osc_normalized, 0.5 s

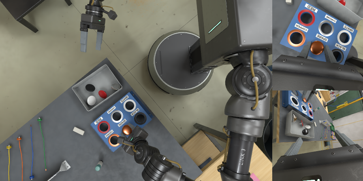R 564 71 209, 22 91 -36, 29 29 91, 110. L 455 428 66, 38 -33 -87, -65 -76 0, 46. Camera 402 293 940, 0 -5 -100, -100 7 0

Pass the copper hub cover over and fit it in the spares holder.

[0.003, -0.003, -0.002, 0.000, 0.000, 0.000, -1.00, 0.000, 0.003, -0.024, 0.000, 0.000, 0.000, 0.33]
